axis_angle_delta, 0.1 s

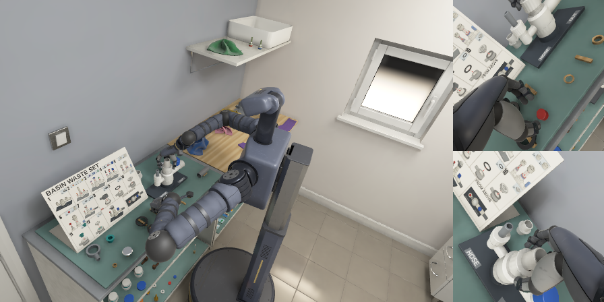R 523 -47 156, -1 -1 -100, 96 27 -1, 56, tips 16 11 124, 23 83 126, 5 81 125, -10 43 56, -22 41 52. L 397 189 73, 0 0 -100, -87 50 0, 39, tips 15 -20 124, 24 -74 125, 6 -74 126, -10 -40 66, -21 -39 59. Base. Camera -95 983 1131, 23 -79 -57, -92 -37 14

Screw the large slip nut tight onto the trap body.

right position: 0.0 -0.1 0.0; rotation: 0.02 0.00 1.00 24.0; gripper: 5.8; thumb: -0.1 -0.1 0.0; index: 0.0 0.1 0.0; middle: 0.1 0.2 0.0; ring: 0.0 -0.2 0.7; little: 0.0 -0.1 0.4
left position: 0.0 0.0 0.0; gripper: 3.9; thumb: 0.0 0.0 0.0; index: 0.1 0.0 0.0; middle: 0.0 0.0 0.0; ring: 0.0 0.0 0.0; little: 0.0 0.0 0.0
base: 0.0 0.0 0.0
